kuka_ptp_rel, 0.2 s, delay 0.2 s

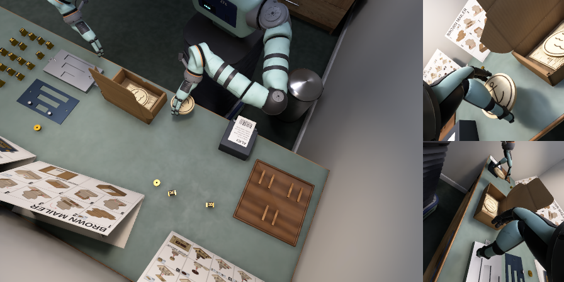R joints 57 77 -33 94 140 -89 -25, 517 -297 129, 0 0 -100, 22 98 0, 62, tips 12 2 105, 17 77 106, 3 76 105. L joints 79 54 -60 128 90 -124 134, 485 114 109, 2 1 -100, -99 -12 -2, 81, tips 13 8 104, 19 -98 100, 3 -90 104. Torso joints 175. Base. Camera 860 437 1022, -32 -15 -93, -59 80 8

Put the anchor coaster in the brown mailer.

R: PTP_REL {A1 -0.05, A2 -0.04, A3 -0.02, A4 -0.03, A5 -0.04, A6 0.03, A7 -0.05}
L: PTP_REL {A1 2.65, A2 -8.96, A3 -1.70, A4 -7.38, A5 0.04, A6 -2.22, A7 2.61}
L: GRIP(74.1)
